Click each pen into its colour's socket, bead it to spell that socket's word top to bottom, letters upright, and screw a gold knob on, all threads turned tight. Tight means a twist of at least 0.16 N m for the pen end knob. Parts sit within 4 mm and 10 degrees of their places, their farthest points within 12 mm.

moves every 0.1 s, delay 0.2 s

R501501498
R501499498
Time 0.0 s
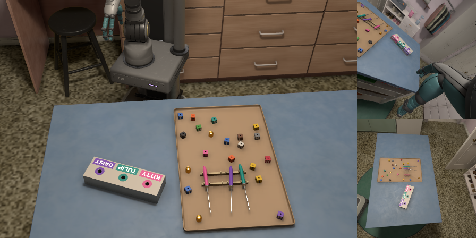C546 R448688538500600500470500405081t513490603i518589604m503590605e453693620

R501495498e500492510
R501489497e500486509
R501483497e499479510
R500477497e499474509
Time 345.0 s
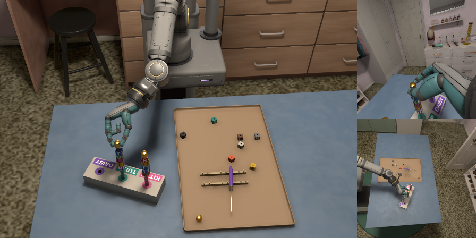C546 R460701427503557418400500497004t513528604i514551605m505538553e494643537

R500504500497500499500
R500504500497500498500
R500504501496500498500t502509497i501490496
R500504501496500498500
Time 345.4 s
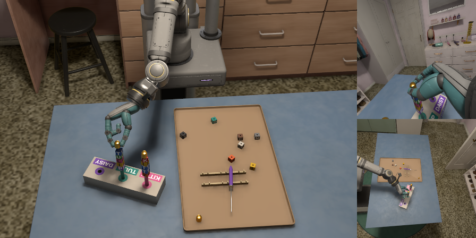C546 R460701427503555417400501497004t513528604i514551605m505538553e494643537

R499504501496500498500
R500504501497500499500
R500505501497500499500t501510497i501492498
R500505500497500499500
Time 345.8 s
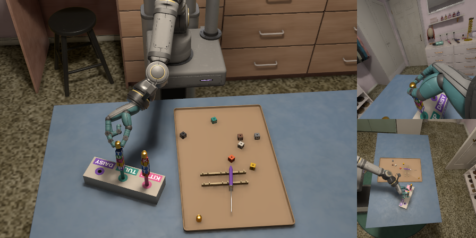C546 R460702427504552415400503497004t514527604i513550605m505538553e494643537

R499506500
R499506500498500499500
R499507500
R500507500
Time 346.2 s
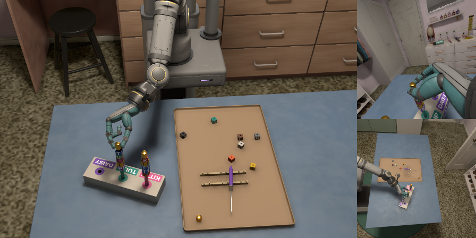C546 R461703427505550413400504497004t514528604i513551605m505538553e494643537

hold
hold
hold
hold
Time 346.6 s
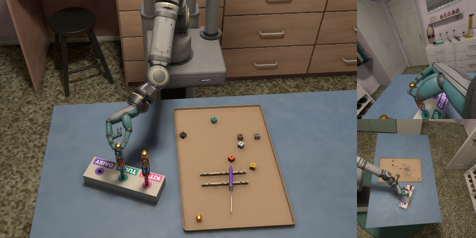C546 R461704427505549413400504497004t514528604i513550605m505538553e494643536

R500502500500504500500
R500502500500508500500t499509497i501490496
R501502500500512500500
R501502500501514500500
R502502500501516500500
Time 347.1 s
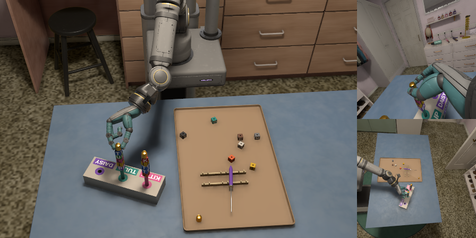C546 R460704427501548412400504501004t514528604i513550605m505538553e495644536

R502502500500518500500i501492497e510509489
R502502500500521500500
R502502500500522500500
R502502500500523500500
